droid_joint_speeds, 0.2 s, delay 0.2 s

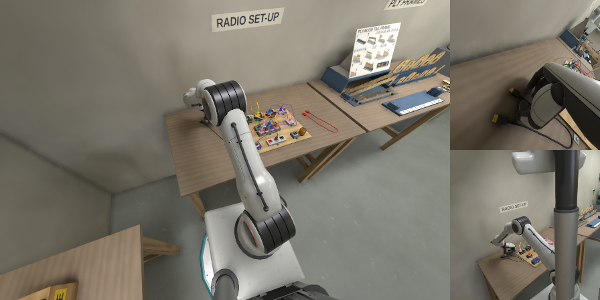R joints -12 46 80 149 -61 -57, 770 24 -3, 4 1 -100, 43 -90 1, 9, tips 24 45 154, 25 88 156, 9 62 105, -14 57 94, -30 55 85. Torso joints 508. Base. Camera 12 139 715, 57 -15 -81, -25 -97 0

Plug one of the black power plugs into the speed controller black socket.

[0.00, 0.05, -0.09, 0.03, -0.03, -0.03, 0.92, 0.000, 0.000, 0.000, 0.000, 0.000, 0.000, 0.000, 0.000, 0.000, 0.000, 0.000, 0.000, 0.000, 0.000, 0.000, 0.000, 0.000, 0.000, 0.00]
